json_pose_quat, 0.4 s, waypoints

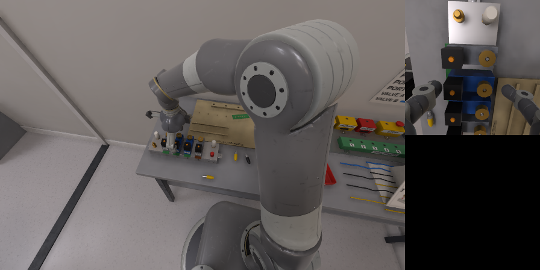R 386 382 105, 0 0 -100, 100 6 0, 94, tips 0 -60 176, 30 117 163, 0 57 178, -30 120 161. Camera 9 174 731, 55 14 -83, 24 -97 0
{"arm": {"position": [0.386, 0.382, 0.105], "rotation": [0.001, 0.686, 0.728, -0.002], "gripper": 0.094, "thumb": [0.000, -0.060, 0.176], "index": [0.030, 0.117, 0.163], "middle": [0.000, 0.057, 0.178], "ring": [-0.030, 0.120, 0.161]}}

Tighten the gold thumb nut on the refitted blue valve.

{"arm": {"position": [0.371, 0.397, 0.104], "index": [0.030, 0.124, 0.158], "ring": [-0.030, 0.125, 0.157]}}
